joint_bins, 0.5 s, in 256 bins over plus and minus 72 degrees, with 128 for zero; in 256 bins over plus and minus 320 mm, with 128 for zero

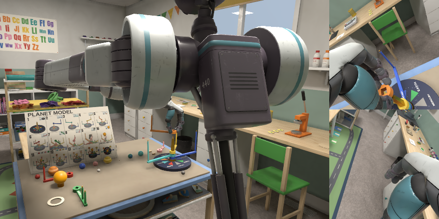R joints 98 54 -62 82 -117 70 -155, 884 -410 352, 1 0 -100, 100 0 1, 119, tips 21 -14 152, 30 130 154, 6 130 155. L joints 104 36 -96 121 64 -50 25, 559 -82 196, 0 0 -100, -41 91 0, 21, tips 22 -36 153, 34 -76 154, 9 -78 155. Torso joints 485. Camera -546 316 536, 94 -29 -20, -29 -96 3

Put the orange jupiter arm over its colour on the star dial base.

128 128 128 128 128 128 128 255 128 128 128 128 128 128 128 128 128 120 127 124 124 116 134 129 14 128 128 128 128 128 128 128 128 127 128
